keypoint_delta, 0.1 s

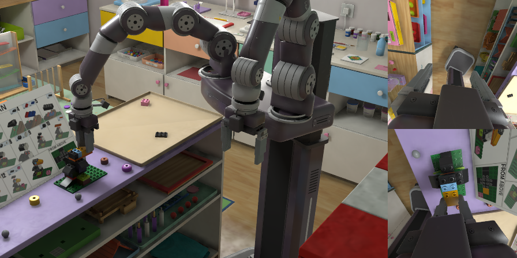R -355 902 1629, 0 100 0, -80 0 60, 30. L 137 703 1249, 0 100 0, -76 0 65, 94. Base. Camera 1777, 1 45 89, 100 -1 0

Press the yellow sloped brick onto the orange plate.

R498500499514501494490501512 L498500500 B500500500
